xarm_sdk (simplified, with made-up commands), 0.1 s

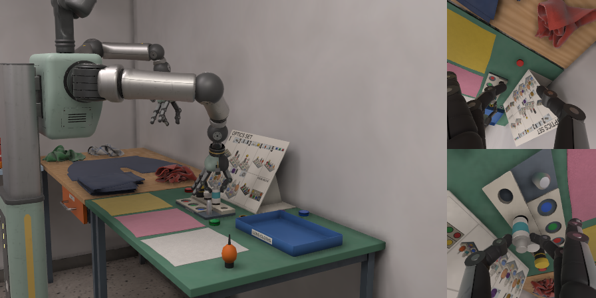R 568 -124 87, 10 23 -97, -92 38 0, 26, tips 0 -23 144, 23 85 143, 0 20 146, -23 85 143. L 573 278 305, 10 -20 -97, 91 42 1, 51, tips 0 35 145, 23 -102 129, 0 -34 147, -23 -102 129. Base. Camera -375 -1784 566, 50 85 -17, 86 -51 0
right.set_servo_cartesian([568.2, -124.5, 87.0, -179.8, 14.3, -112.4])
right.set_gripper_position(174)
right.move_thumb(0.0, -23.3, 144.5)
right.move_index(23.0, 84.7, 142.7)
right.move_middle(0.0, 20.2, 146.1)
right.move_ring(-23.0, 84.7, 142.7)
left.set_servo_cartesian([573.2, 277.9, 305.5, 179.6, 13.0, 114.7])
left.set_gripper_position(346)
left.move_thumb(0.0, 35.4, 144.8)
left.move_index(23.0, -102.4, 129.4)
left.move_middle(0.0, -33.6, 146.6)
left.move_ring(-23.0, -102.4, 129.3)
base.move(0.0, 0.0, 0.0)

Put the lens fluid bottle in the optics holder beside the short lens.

right.set_servo_cartesian([568.2, -122.9, 84.5, -179.7, 14.3, -112.3])
right.set_gripper_position(75)
right.move_thumb(0.0, -11.6, 140.2)
right.move_index(23.0, 89.2, 139.5)
right.move_middle(0.0, 1.2, 139.1)
right.move_ring(-23.0, 89.2, 139.5)
left.set_servo_cartesian([573.2, 278.0, 305.6, 179.6, 13.0, 114.7])
left.set_gripper_position(353)
left.move_thumb(0.0, 36.4, 144.8)
left.move_index(23.0, -102.0, 129.4)
left.move_middle(0.0, -33.4, 146.6)
base.move(0.1, 0.0, 0.0)
